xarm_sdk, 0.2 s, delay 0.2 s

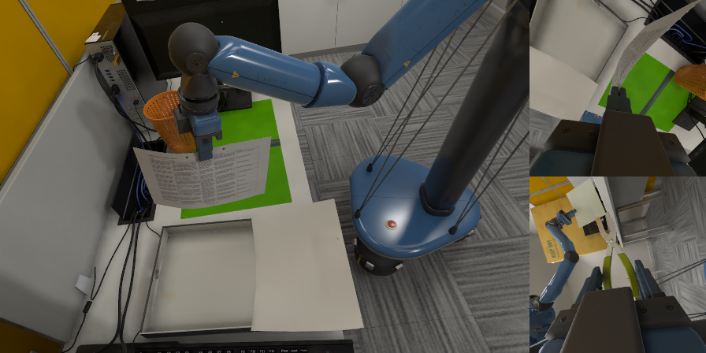R 306 -137 735, 25 97 0, -6 1 -100, 60. L 637 444 1008, 20 2 -98, 53 -84 10, 2. Base. Camera 402 849 1436, 18 -62 -76, -98 -14 -11
right.set_servo_cartesian([305.6, -137.4, 735.1, -90.1, 3.7, -14.6])
right.set_gripper_position(541)
left.set_servo_cartesian([636.9, 443.6, 1008.4, 174.4, -10.2, 33.5])
left.set_gripper_position(15)
base.move(0.0, 0.0, 0.0)

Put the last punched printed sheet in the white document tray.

right.set_servo_cartesian([305.5, -137.4, 735.3, -90.1, 3.7, -14.6])
right.set_gripper_position(532)
left.set_servo_cartesian([605.4, 500.9, 1009.8, 169.1, -7.8, 58.4])
left.set_gripper_position(3)
